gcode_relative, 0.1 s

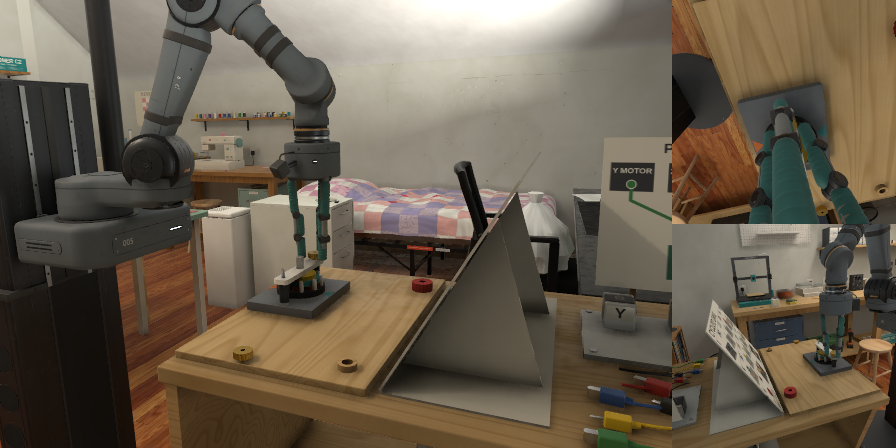R 479 112 90, -1 0 -100, 87 50 -1, 33. Base. Camera 891 -716 330, -40 90 -20, 92 40 -2

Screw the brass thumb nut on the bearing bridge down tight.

G91 G1 X-0.3 Y0.1 Z0.0 A0.0 B-0.3 C7.2 S33.1
